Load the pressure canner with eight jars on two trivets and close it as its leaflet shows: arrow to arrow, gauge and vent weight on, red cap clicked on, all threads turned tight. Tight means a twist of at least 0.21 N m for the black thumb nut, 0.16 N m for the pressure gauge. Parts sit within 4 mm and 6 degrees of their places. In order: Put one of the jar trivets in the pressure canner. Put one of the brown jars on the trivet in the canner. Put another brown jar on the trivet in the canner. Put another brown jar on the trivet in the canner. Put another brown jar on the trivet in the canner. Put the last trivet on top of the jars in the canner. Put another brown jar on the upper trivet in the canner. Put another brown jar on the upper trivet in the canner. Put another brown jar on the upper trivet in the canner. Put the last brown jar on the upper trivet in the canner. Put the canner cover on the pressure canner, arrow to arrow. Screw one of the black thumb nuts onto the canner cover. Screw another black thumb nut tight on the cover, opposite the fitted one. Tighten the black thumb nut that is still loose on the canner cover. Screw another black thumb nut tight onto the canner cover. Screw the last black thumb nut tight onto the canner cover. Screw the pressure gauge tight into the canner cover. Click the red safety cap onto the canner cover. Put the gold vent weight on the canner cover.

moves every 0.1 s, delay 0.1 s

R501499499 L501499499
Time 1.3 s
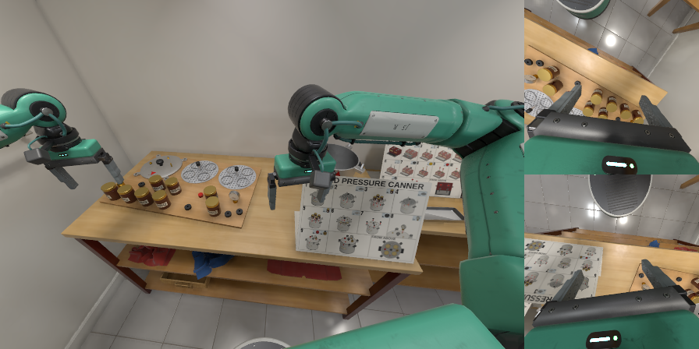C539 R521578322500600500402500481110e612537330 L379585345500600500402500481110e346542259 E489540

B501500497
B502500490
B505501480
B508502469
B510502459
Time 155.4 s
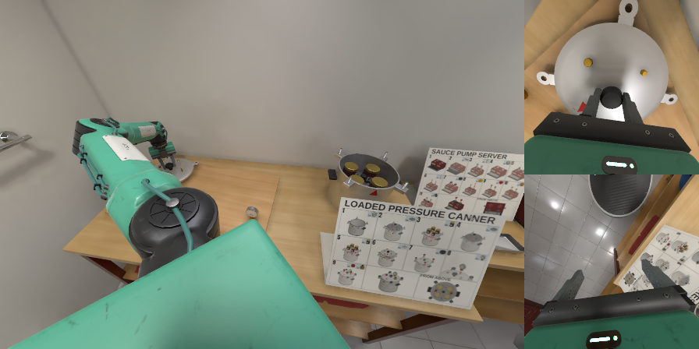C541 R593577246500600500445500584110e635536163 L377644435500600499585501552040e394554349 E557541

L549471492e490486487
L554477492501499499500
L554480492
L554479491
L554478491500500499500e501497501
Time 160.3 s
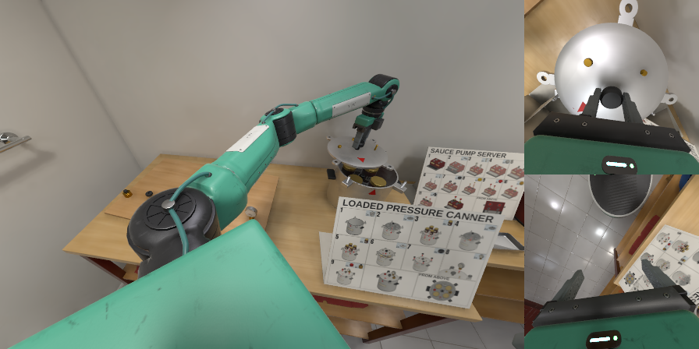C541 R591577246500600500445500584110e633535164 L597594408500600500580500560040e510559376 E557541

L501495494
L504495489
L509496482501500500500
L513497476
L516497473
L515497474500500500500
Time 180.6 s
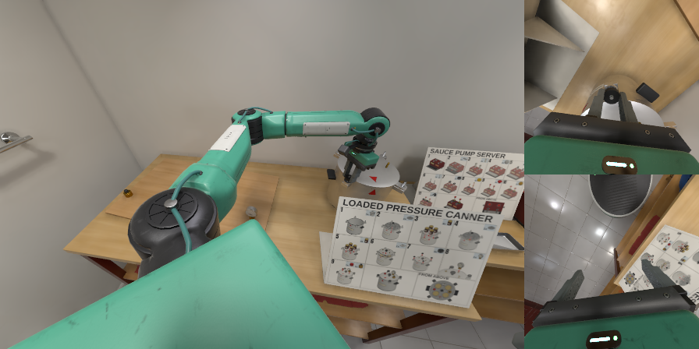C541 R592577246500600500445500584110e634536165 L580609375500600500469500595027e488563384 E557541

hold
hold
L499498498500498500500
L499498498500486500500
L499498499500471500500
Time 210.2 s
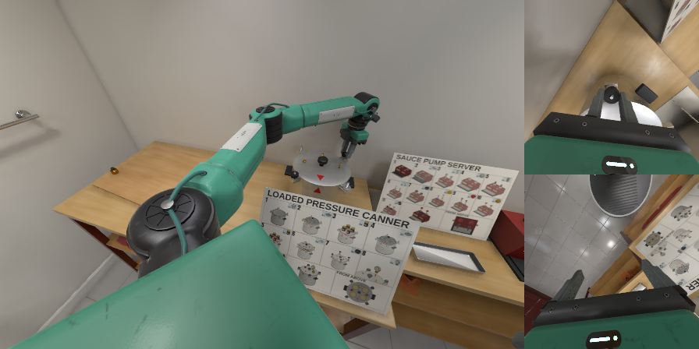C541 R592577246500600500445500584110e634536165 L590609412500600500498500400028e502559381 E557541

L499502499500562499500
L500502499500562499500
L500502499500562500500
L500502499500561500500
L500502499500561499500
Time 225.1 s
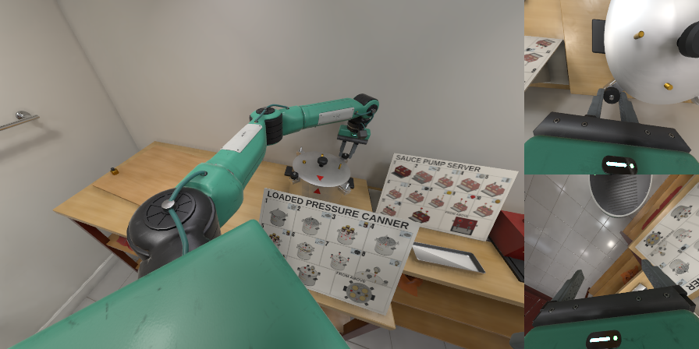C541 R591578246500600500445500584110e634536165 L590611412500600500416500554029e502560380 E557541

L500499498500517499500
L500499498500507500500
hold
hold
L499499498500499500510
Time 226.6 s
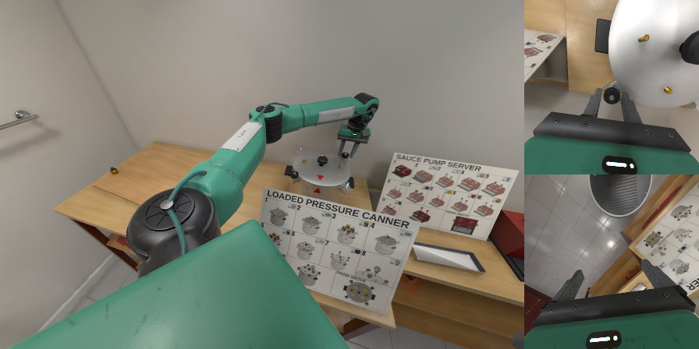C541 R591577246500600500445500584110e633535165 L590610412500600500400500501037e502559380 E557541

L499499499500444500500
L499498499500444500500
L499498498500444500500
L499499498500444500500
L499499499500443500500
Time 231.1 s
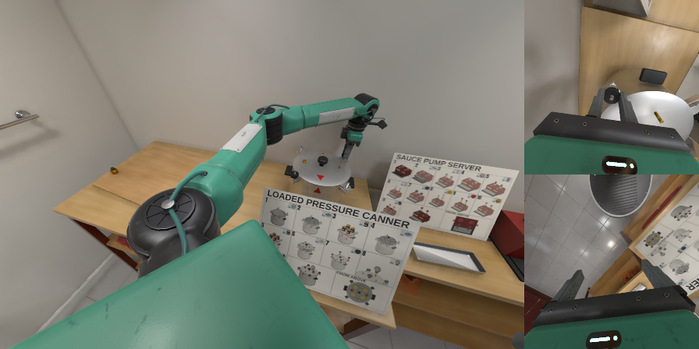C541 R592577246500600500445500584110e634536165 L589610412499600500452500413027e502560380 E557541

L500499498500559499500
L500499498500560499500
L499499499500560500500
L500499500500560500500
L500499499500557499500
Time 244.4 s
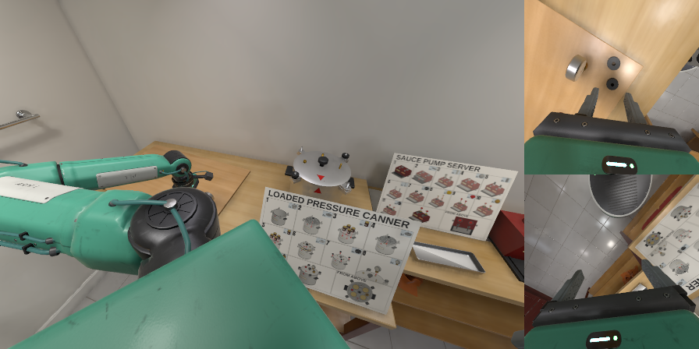C541 R592577247500600500445500584110e635536165 L429646366500600500507500400048e372551303 E557541

L500517499500488500500e503495513
L499506498500494500500e502496507
hold
L500499499
hold
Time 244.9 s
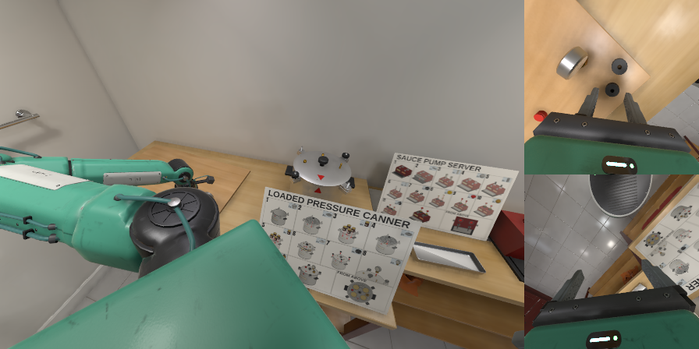C541 R592577247500600500445500584110e634536165 L429649365500600500515500401048e372550307 E557541

hold
hold
L500502498e501496504
L499506498e503493509
L499511498e504491513
L499515498e504497513
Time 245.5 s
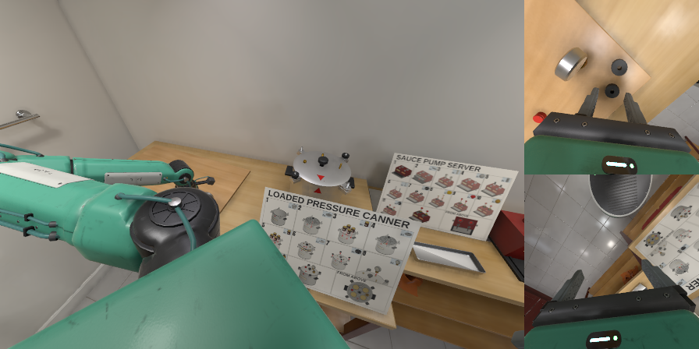C541 R592577247500600500445500584110e635536165 L429652365500600500515500401048e373548310 E557541

L499513498e502502508
L499508499e501502505
L499503499
hold
hold
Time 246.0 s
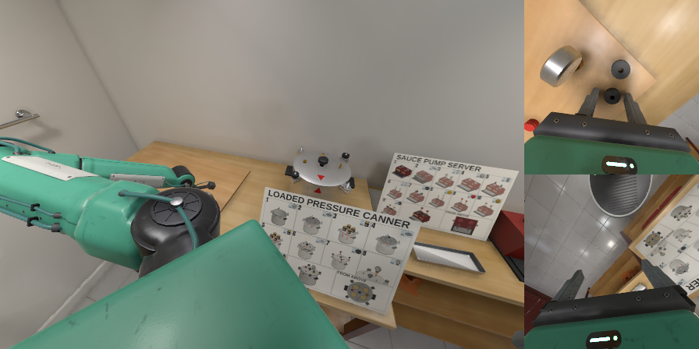C541 R592577247500600500445500584110e634536165 L428657365500600500515500401048e374548313 E557541

L500499499501500500460
L500499499501500500460
L500499498500500500460
hold
hold
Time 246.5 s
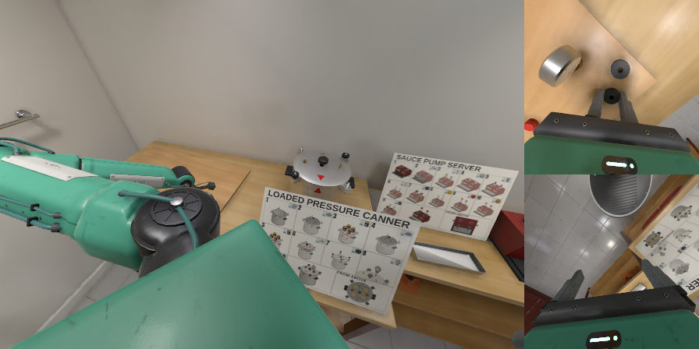C541 R592577247500600500445500584110e634536165 L429657365500600500515500401028e374548312 E557541

hold
L500493499
L500485499
L499474499e498490488
L501463500500498500500e498488485
L510457503500490500500e500490492
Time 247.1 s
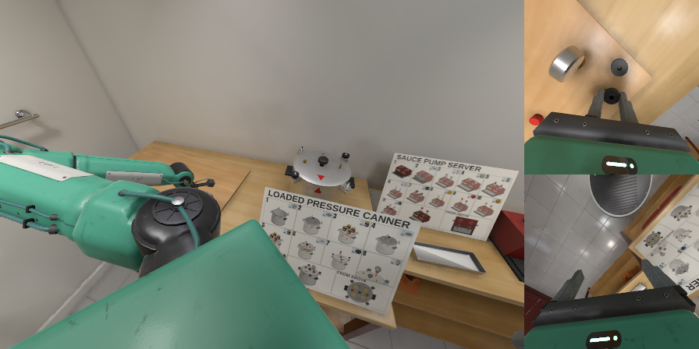C541 R592577247500600500445500584110e635536165 L429647365500600500516500401028e373544308 E557541

L521457509500481500500e503495506
L533466516500474500500e505504522
L542475520500471500500e509509537
L546479522500470500500e513511545
L546479522500469500500e518511548
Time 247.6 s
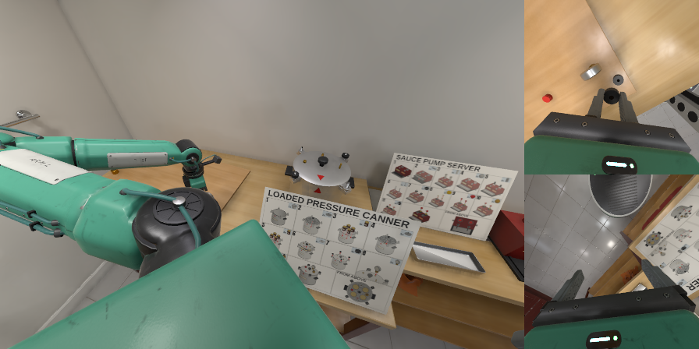C541 R592577247500600500445500584110e635536165 L444631373500600500553500415028e377545320 E557541

L545478521500469500500e519511546
L545478520500470500500e521511545
L545479521500470500500e526509546
L546479521500470500500e528510545
L546479521501470500500e532511544
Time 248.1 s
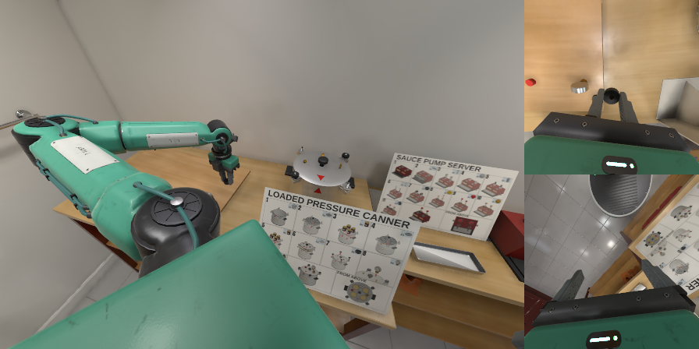C541 R592577247500600500445500584110e634536165 L468620385500600500590500457028e389551344 E557541

L546479521501470500500e535508542
L545479521500469500500e537507540
L545479521500469500500e541510539
L546478521501470500500
L546478521501470500500
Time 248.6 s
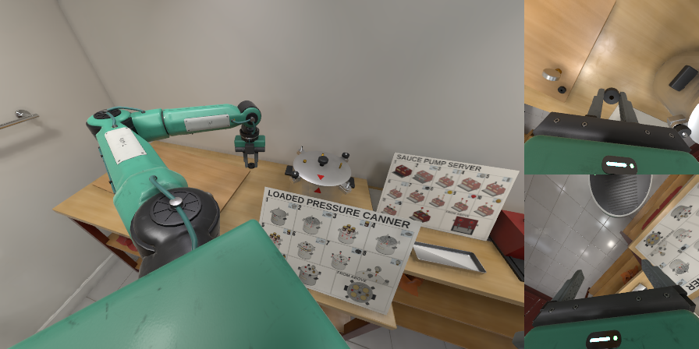C541 R592577246500600500445500584110e634536165 L492609397500600500599500511028e408555365 E557541

L545479521500469500500
L545480521500469500500
L546482521501470500500
L547483522501470500500
L548485522501470500500e553501520
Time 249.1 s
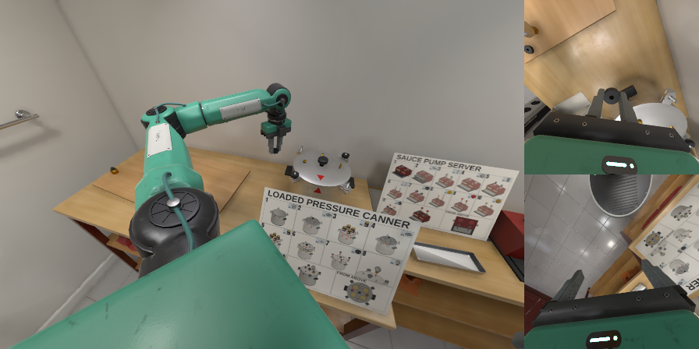C541 R592577246500600500445500584110e634536165 L519598411500600499574501567028e434559379 E557541

L548487522501470500500e554499517
L548490522501470500500e554499513
L547496522501470500500e554499510
L540506519501473500500
L530515514501476500500
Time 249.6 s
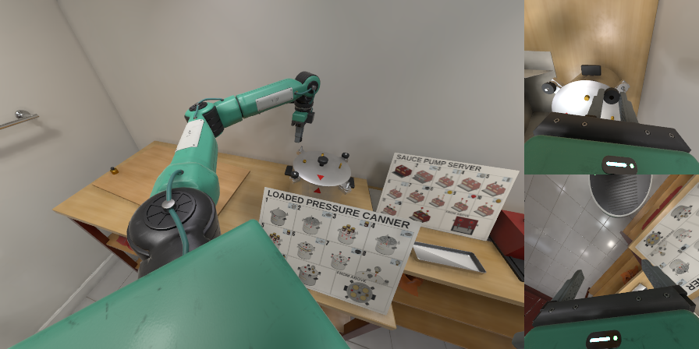C541 R592577246500600500445500584110e634536165 L542595422499600499534501594028e460558385 E557541

L516518507501483499500
L505514502501490499500
L499507500501495499500
L498501499500498500500
hold
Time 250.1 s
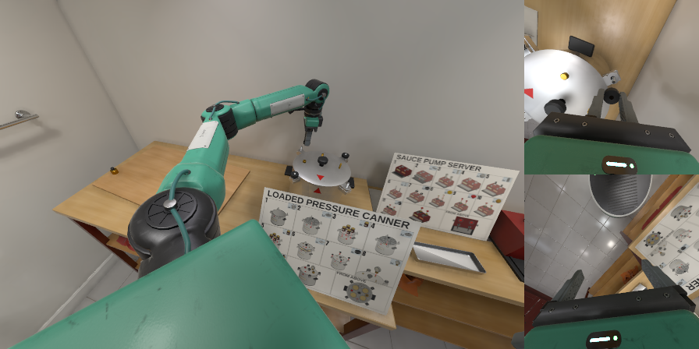C541 R592577246500600500445500584110e634536165 L548602425500600500511500599028e464560386 E557541

hold
L495500499
L490502500
L488504501
L490505500
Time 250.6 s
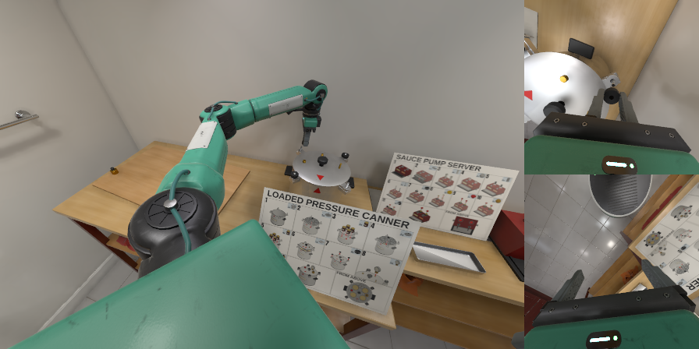C541 R592577246500600500445500584110e634536165 L546603425500600500511500599028e462561385 E557541

L494506499
L498506499
hold
hold
hold
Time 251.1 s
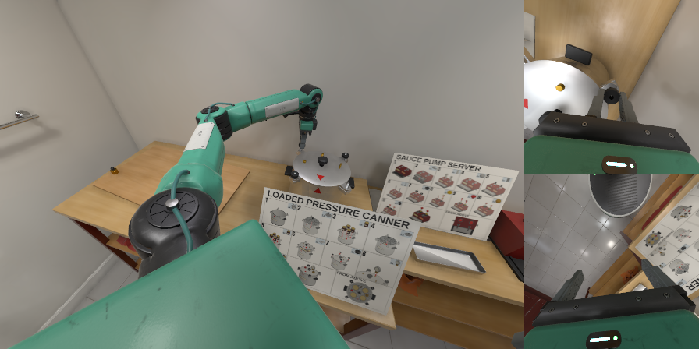C541 R592577246500600500445500584110e634536165 L544606426500600500512500599028e460561385 E557541

hold
hold
L500498498
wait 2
L499502498
L499505498
L499507499
L500507499500502500500
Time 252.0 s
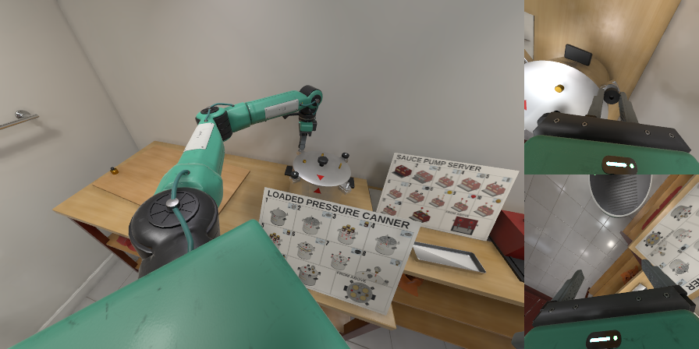C541 R592577246500600500445500584110e634536165 L543608426500600500512500599028e460562385 E557541

L500505498500514500500
L500501498500529500500
L500500498500545500500
L500500498500556500500
L500500498500560500500
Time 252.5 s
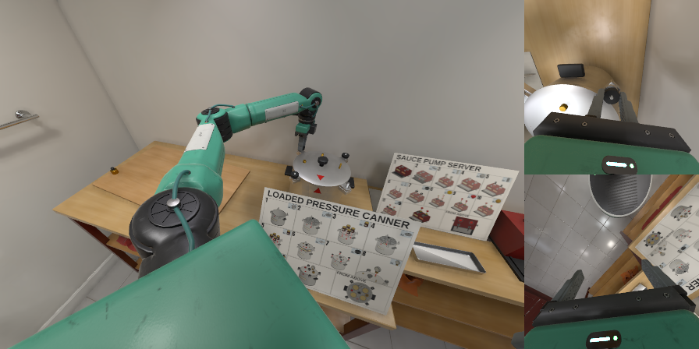C541 R592577246500600500445500584110e634536165 L544609426500600500566500575028e460562385 E557541

L500500498500562499500e501499500
L500500498500562499500
L500500498500562500500
L500500498501561500500
L500500498500562499500
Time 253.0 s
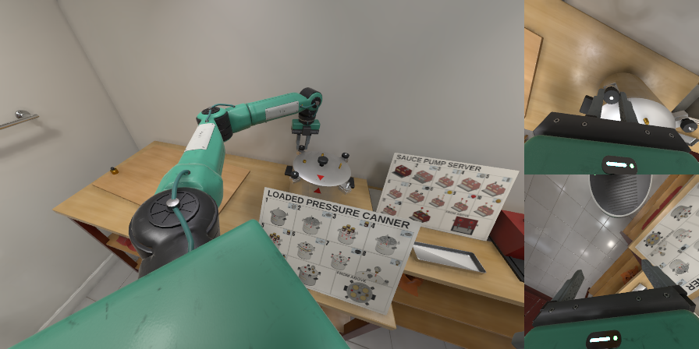C541 R592577246500600500445500584110e634536165 L544609426500600500593501464028e460562385 E557541

L499500498500562499500e500498500
L499500497500562499500
L499500497500561499500
L500500498500562500500
L500500498500561500500
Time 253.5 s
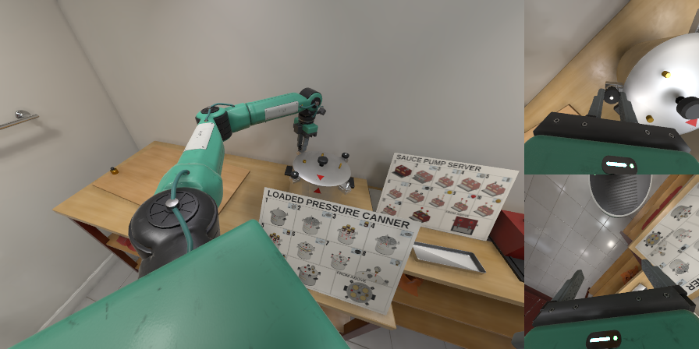C541 R592577246500600500445500584110e634536165 L544609426500600500519500402027e460562385 E557541

L500500498500561500500
L499500498500561500500e501498500
L499500498500562500500
L499500498500562500500
L499500498500561500500
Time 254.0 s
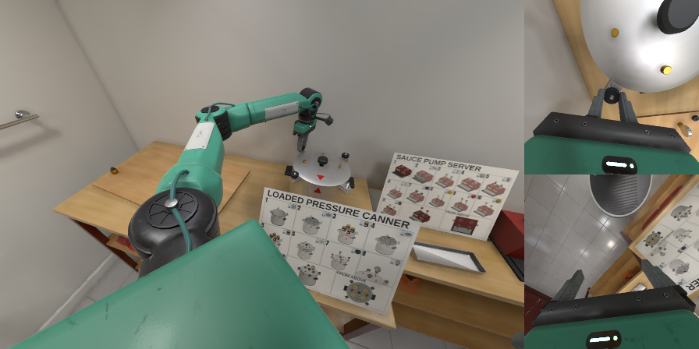C541 R592577246500600500445500584110e634536165 L544609426500600500414500449027e460561385 E557541

L499500498500561500500
L499500498500562500500
L499500498500562500500e501497500
L499500498500558500500
L499500498500543500500
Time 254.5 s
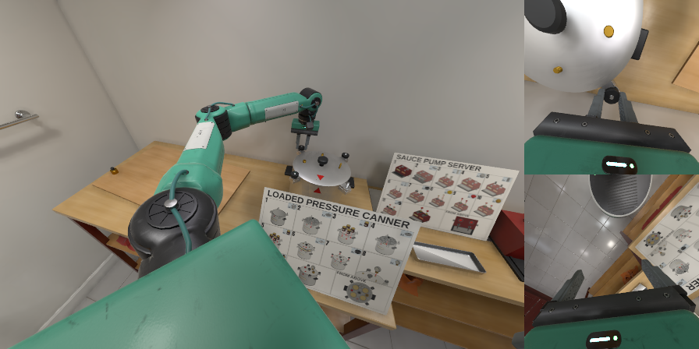C541 R592577246500600500445500584110e634536165 L544609426500600500414500552027e460560385 E557541

L499500498500525500500
L499500498500512500500
hold
hold
L499500498500500500510
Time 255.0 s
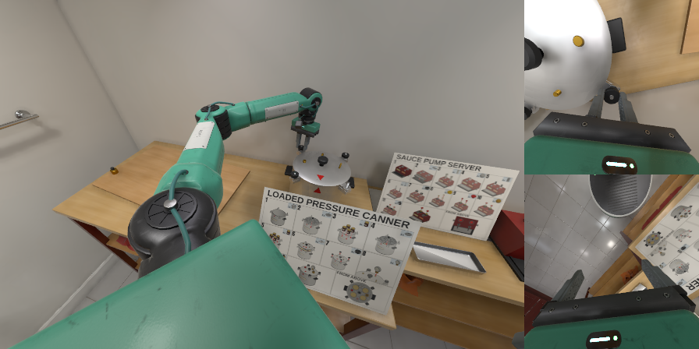C541 R592577246500600500445500584110e634535165 L544609426500600500424499565027e460560385 E557541

hold
hold
hold
L500498498500497499500
L500498498500485500500
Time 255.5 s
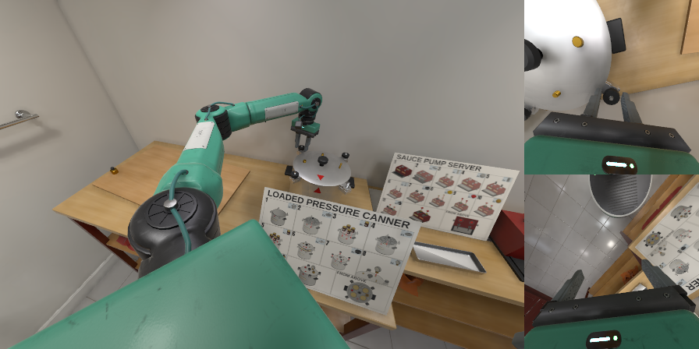C541 R592577246500600500445500584110e634535165 L544609425500600500423500564037e460560385 E557541

L499499498500471500500
L500499499500456500500
L500498499500445500500
L500498498500441500500
L500498498500440500500
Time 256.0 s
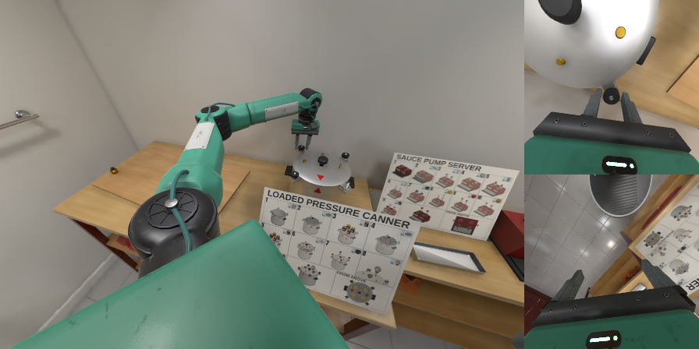C541 R592577246500600500445500584110e634535165 L544609425500600500401500487037e460561385 E557541

L499498498500439500500e501498500
L500498498500439500500
L500498499500439500500
L500499499500440500500
L500499499500440500500
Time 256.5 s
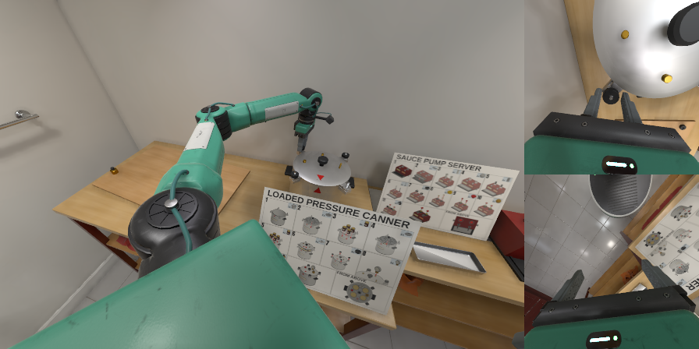C541 R592577246500600500445500584110e634535165 L544609425500600500478500402037e460561385 E557541

L500499498500439500500
L499498498500439500500
L499498498500439500500e501499500
L499498499500440500500
L500498499500439500500
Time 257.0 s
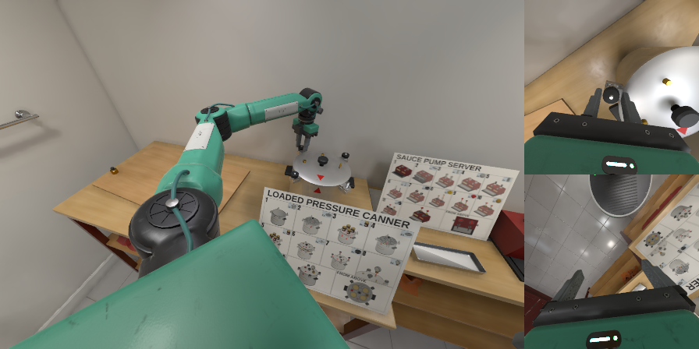C541 R592577246500600500445500584110e634535165 L544609425500600500570500429037e460561385 E557541

L500498499500439501500
L500498499500440501500
L500499499500440500500
L499499498500440500500e501499500
L499498498500439500500
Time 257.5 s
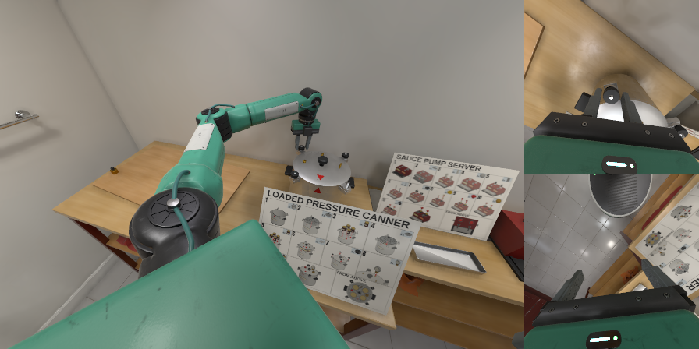C541 R592577246500600500445500584110e634535165 L544609425500600500595500531037e460562385 E557541

L499498499500439500500
L500499499500439500500
L500499499500443501500
L500498498500457501500
L499498498500474500485
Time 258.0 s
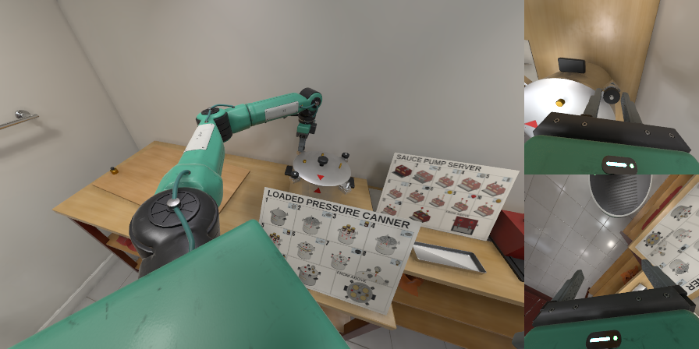C541 R592577246500600500445500584110e634536165 L544609425499600500524500597037e460563385 E557541

L499498498500489499500
hold
L500498498500500500500
L500498498500503500500
L500498498500515500493
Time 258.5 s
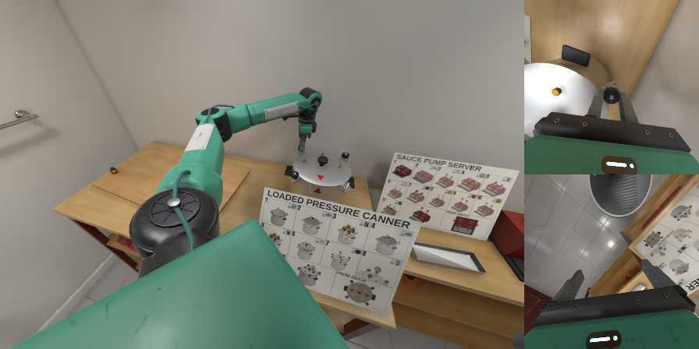C541 R592577246500600500445500584110e634535164 L544609425500600500515500599028e460563385 E557541

L500498498500529500500e502497500
L500498498500544500500
L500498498500555500500
L500498498500559500500
L500498498500560500500
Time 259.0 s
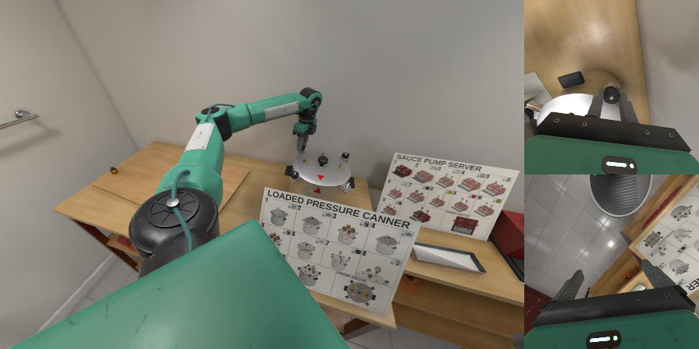C541 R592577246500600500445500584110e634536164 L544609425500600500583500556028e460562385 E557541

L500498498500561500500
L500498498500561499500
L500498498500560499500e501497500
L500498498500561499500
L500498498500561499500
